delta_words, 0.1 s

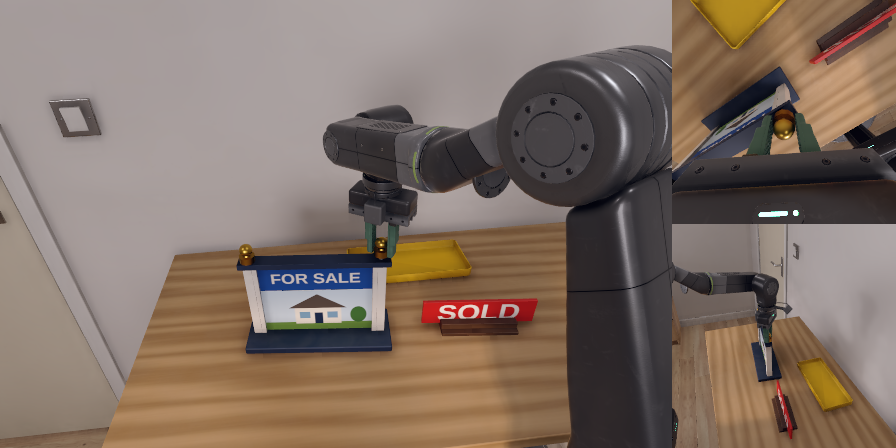R 70 455 622, 1 100 0, 88 0 -47, 29. Camera 682, -2 54 84, 100 3 0

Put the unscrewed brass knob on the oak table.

R up 6 near 1 tipaway 0 close 28
